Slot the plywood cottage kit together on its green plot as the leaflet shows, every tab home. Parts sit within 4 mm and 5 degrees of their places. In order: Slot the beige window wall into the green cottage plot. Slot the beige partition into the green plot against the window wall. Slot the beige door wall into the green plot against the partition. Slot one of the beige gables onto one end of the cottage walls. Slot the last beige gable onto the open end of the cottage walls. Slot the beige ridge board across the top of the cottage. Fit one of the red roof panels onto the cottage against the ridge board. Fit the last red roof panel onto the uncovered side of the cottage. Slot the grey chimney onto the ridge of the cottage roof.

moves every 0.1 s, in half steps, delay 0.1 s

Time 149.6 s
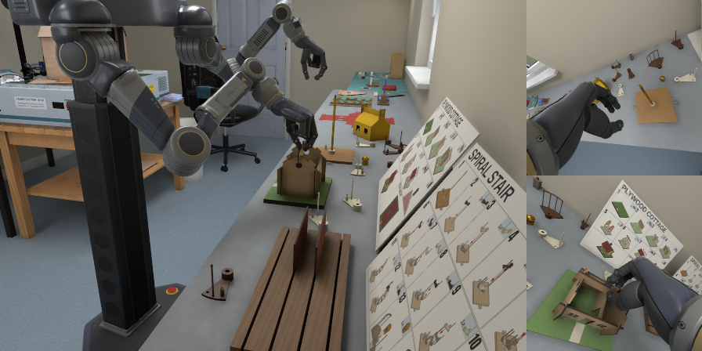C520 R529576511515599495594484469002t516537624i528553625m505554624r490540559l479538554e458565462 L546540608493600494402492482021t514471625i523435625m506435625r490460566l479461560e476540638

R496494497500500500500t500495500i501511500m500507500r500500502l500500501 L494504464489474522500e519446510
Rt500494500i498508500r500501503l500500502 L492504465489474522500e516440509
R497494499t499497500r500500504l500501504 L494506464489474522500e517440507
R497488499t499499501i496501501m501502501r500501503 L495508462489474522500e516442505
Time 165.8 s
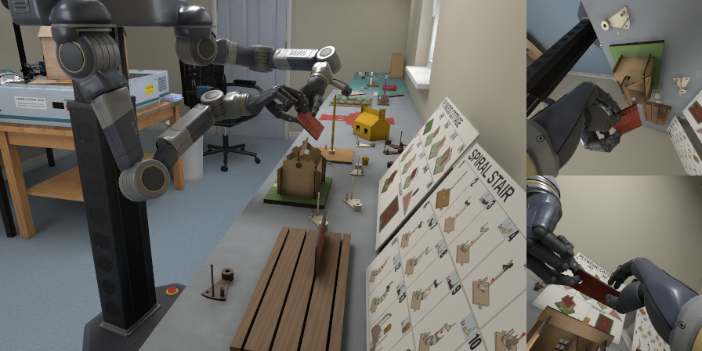C520 R525552510582553476551415487018t515531624i524564625m506563625r490540566l479539559e432583465 L536558527496519402564425483000t515458624i521446625m507446625r490460563l479462555e500527627

R466472509
R475478505
hold
R496496500
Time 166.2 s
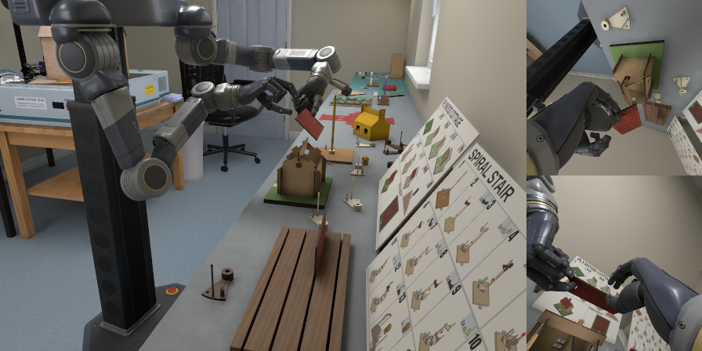C520 R520548511582553476551415487018t515531624i524564625m506563625r490540566l479539559e432583466 L536558527496519402564425483000t515458624i521446625m507446625r490460563l479462555e500527627

R497498499
hold
hold
R497498499500498504500t500503500i500496500m500496500 L509516500501500497500
R498498496501494511500t500504500i500495500 L522536499502502495500e513508486
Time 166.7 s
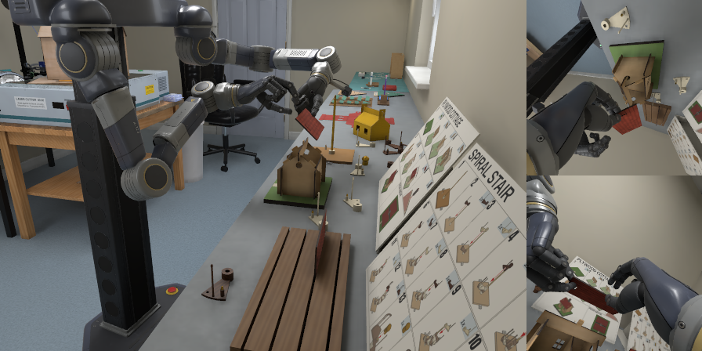C520 R520548512581553476551415487018t515531624i524564625m506563625r490540566l479539559e433583466 L536558527496519402563425483000t515458624i521446625m507446625r490460563l479462555e501527626

R503500494501488518500m500495500 L534560500502502495500e516516480
R507504492502482524500t499504500i500495500m500495500 L536576499502502495500
R513510486502478529500t499503500i500495500m500495500 L519570501503500496500
R520514482503478530500t500503500i500495500m500495500e520486473 L496550502503500496500
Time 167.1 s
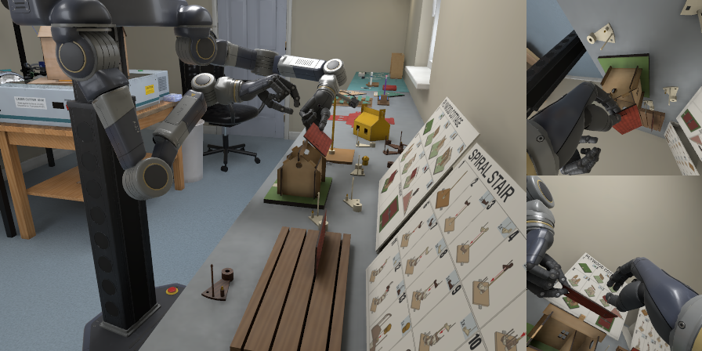C520 R521549511574566485565425492007t515535624i524558625m506557625r490540566l479539559e434582464 L544573527495520402560422481000t515458624i521446625m507446625r490460563l479462555e503533622

R522518481503478530500t500504500i500495500m500495500 L488530502
R523522480504478532500t500504500i500495500m500496500 L488514502
R525524479504478532500t500504500m500497500 L492504502
R528522480503478530500t500504500
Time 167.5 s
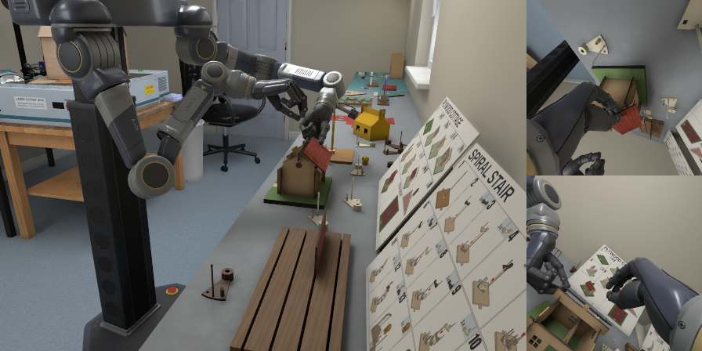C520 R526555507558582498582442503000t515539624i524552626m506552625r490540566l479539559e439578458 L542579528495521402559422480000t515458624i521446625m507446625r490460563l479462555e502535622

R528524480506478531500t500504499i499497499m500498499
R526524481506478531500t501514494i498492497m499492496r500500498l500500498
R524520482503478530500t502518492i497491496m499491495r500500497l501500497
R523518483503478530500t501508497i499496498m500496498
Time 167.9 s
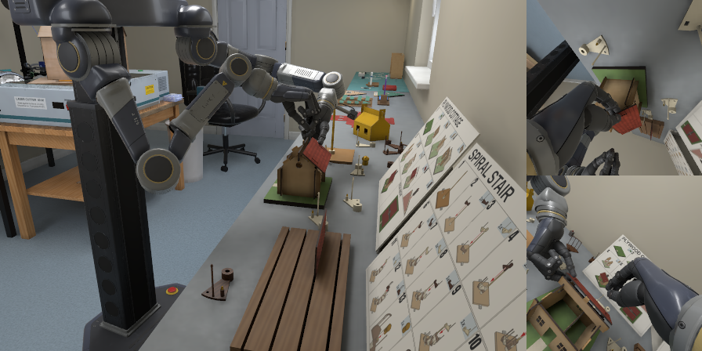C520 R532561503536593509591463516000t515543624i524549625m506550625r490540565l479539559e446571452 L542579528495521402559422480000t515458624i521446625m507446625r490460563l479462555e502535622

R522518486504478532500t500502500i499499500m500499500r500500497l501501497
R520518487504478532500r500500497
R520516487505478529500i499498499l500500498
R520516487505478529500r500501498l500500499
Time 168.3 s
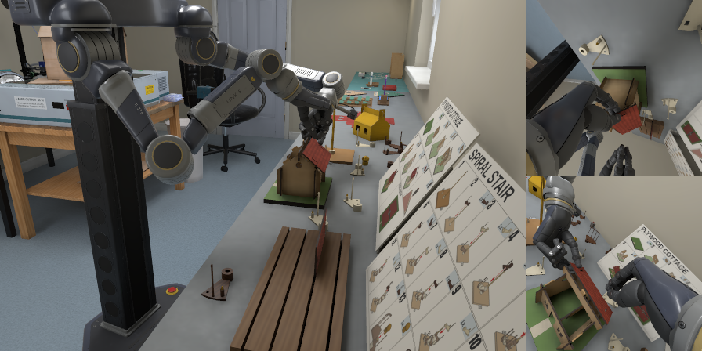C520 R537565500511598515594485532000t515542624i524550626m506550625r490540561l479540555e454563449 L542579528495521402559422480000t515458624i521446625m507446625r490460563l479462555e502535622

R520516487503480530500t501503499r500501500
R518516488504482528500l500500501
R511512492502486520500m500498499
R506508494500490513500
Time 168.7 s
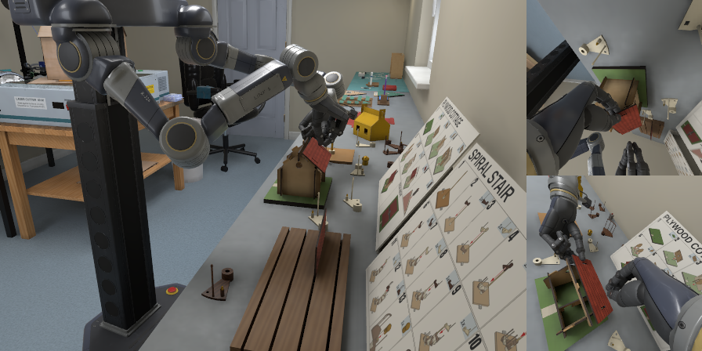C520 R541569497486597518589504545000t515542624i524550625m506550625r490541561l479540555e462554450 L542579528495521402559422480000t515458624i521446625m507446625r490460563l479462555e502535623

hold
R498498496
Rl500500499
hold
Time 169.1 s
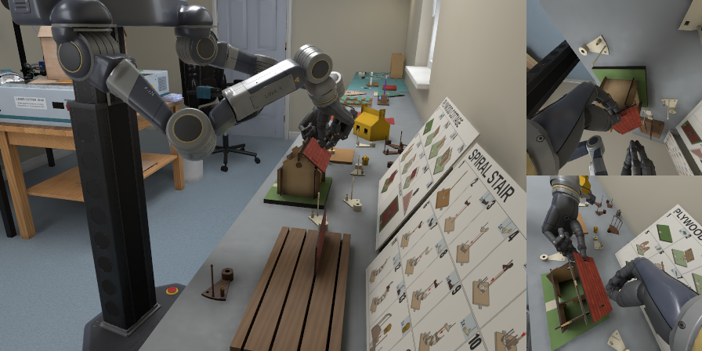C520 R541569496482597517587508548000t515542624i524550625m506550625r490541561l479540555e463552450 L542579528495521402559422480000t515458624i521446625m507446625r490460563l479462555e502535623

R497502499
R494508501 L496502497500498500500
R489516501 L495504498
R487526500
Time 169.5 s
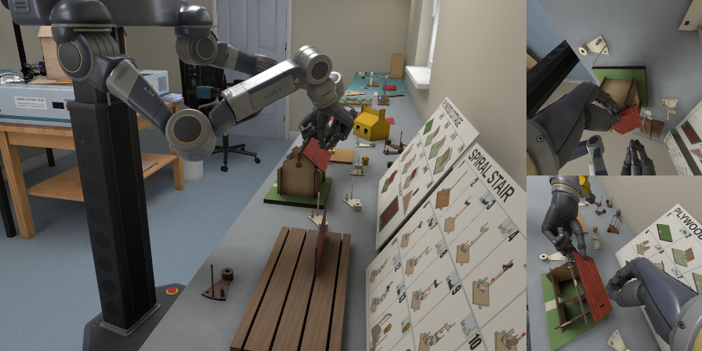C520 R541571497482597517587508548000t515542624i524550625m506550625r490541561l478540555e462554450 L542579528496521402559422481000t515458624i521446625m507446625r490460563l479462555e502535623

R485532501
R486526503e485514494
R486518503
R489510501
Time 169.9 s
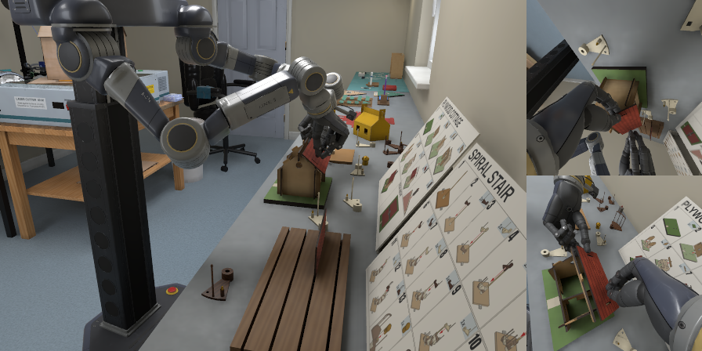C520 R538577497482597517587508548000t515542624i524550625m506550625r490541561l478540555e459558449 L542579528496521402559422481000t515458624i521446625m507446625r490460563l479462555e501535623

R491506500
R491506500t500503499 L495500498
R491508500t502514494i498492497m499493496l501500501 L493504499
R491508500t504526487i496486494m499487492r500501499l501500500 L493504499
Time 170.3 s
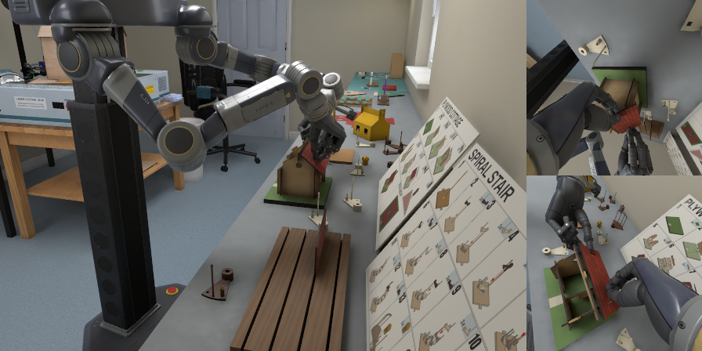C520 R537578498482597517587507548000t515543624i524551625m506550625r490541561l478540555e458559449 L542580528496521402559422481000t515458624i521446625m507446625r490460563l479462555e501536623

R491510500t505532483i495483492m498484490r500501498l500501498 L493504499
R492508502t503523488i496488494m499489493r500500497l500501498 L493506499
R489510501t504525486i496486493m500488492r499500497l500501498 L491506500
R489514501t504528484i495484492m498487492r499501497l500501498 L493506499
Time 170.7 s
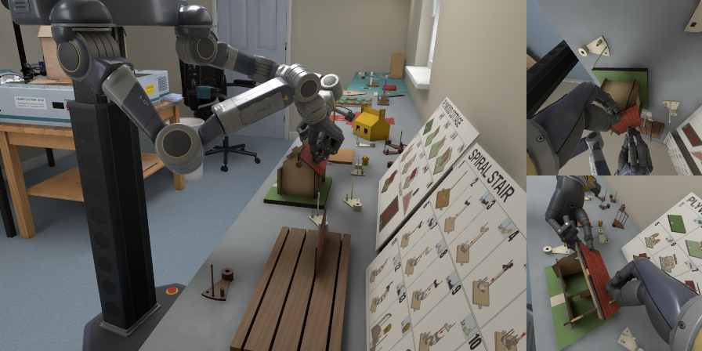C520 R536580498483597518588507548000t516547622i523551626m508548624r490542559l479541553e457560449 L541581528496521402559422481000t514458624i521446625m507447625r490460563l479462555e500536623

R489518501i496481491 L495504498
Rr500501498
R487516505t504525485i494484492m499487492r500501499l500500499
hold
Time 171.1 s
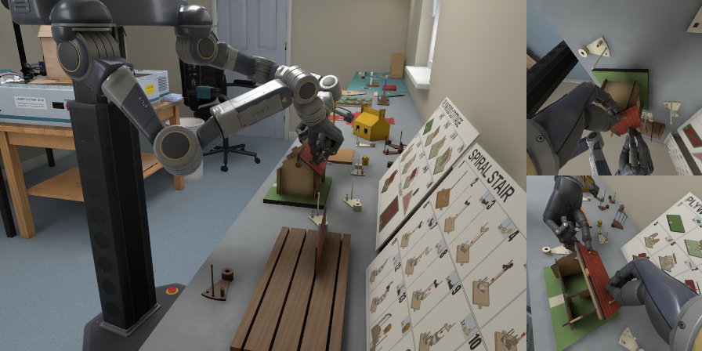C520 R536580498484597518588506547000t515549622i524550625m505547624r490543556l478542551e456561449 L540581529496521402559422481000t514459624i521446625m507447625r490460563l479462555e500537624

Ri495483492
Lt504473488i499512495m498512494
R488516502 Lt501491497i500504499m499504498
Rt503519490i496487494m499490494r500501498l500501499 Lt500501500i500499500m500499500
Rt501510494i498492496m499495497l500501498 Lt500502500i500498500m501498500
Rt499502499i499496499m499499500r500501498 Lt501502500i499496500m501496500
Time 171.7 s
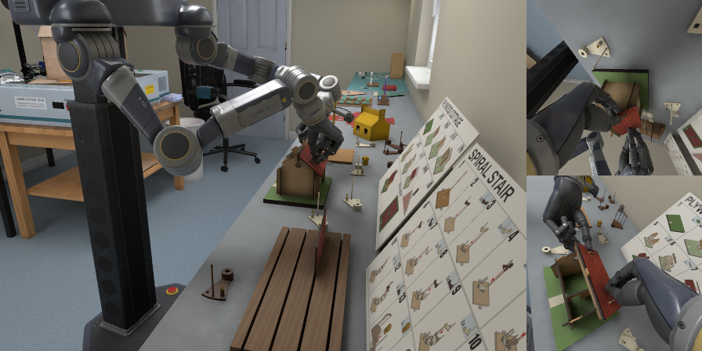C520 R536580498484597518588506547000t516548622i526549625m506548624r490544555l478542550e456561449 L540582529496521402559422481001t513462625i521445625m507446625r490460563l479462555e500537624

Rt498495500i499500500m499502501 Lt501503499i499495500m501496500
Ri499500501r500499502l501499502 Lt501509499i501492500m500490500r500500501l500500501
Rt499497500m500502501r500498504l501498504 Li501494501m500489501r500500502l500500503
Rt500504499i499498499m500499500r500498505l501498505 Lt501506500m499490501
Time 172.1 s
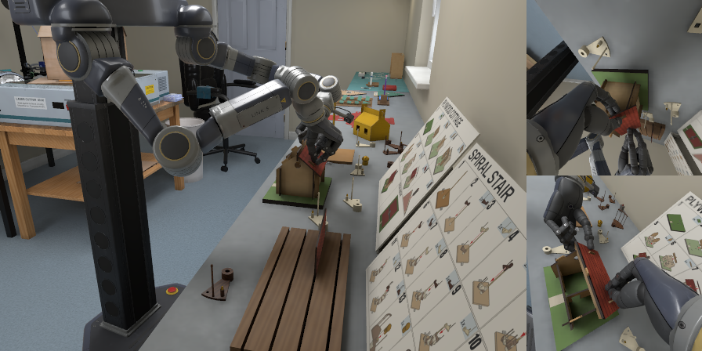C520 R536580498484597518588506547000t515545621i525550626m505548624r490543556l478542551e456561449 L540582528496521402559422481016t514468624i521438625m507437624r490460564l479462556e500537624

Rt501517493i497491496m500493496 Lt500501500i502499500m499494501r500500502l500499503
Rt503527486i495485493m499487492r500500501l501500501 Lm499496501l500499502
Rt504527485i495485492r500501498l500501499 Lt500499500m499498501
Rt504525486i496484492m499488492l500501498
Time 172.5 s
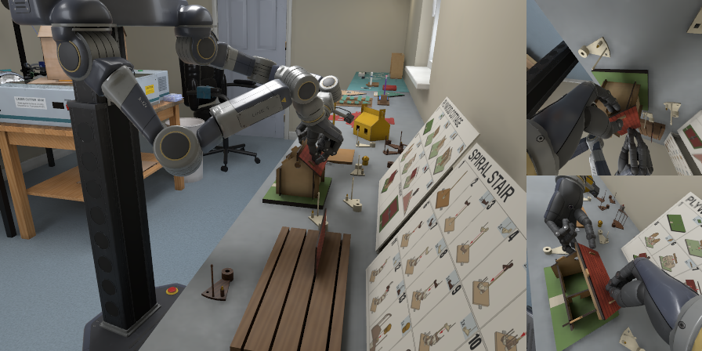C520 R536581498483597518588506547000t515548621i519553626m506547624r490542559l479541553e456561449 L540582529496521402559422481020t515470624i523437625m506432625r490460566l479461559e500537624

Ri500479490 Lm500500501
Rt504526486m498487492r500501498l500501499 Li501500500m500501500
Lm500502500
Ri497480491l500500499 L499498503m500503500
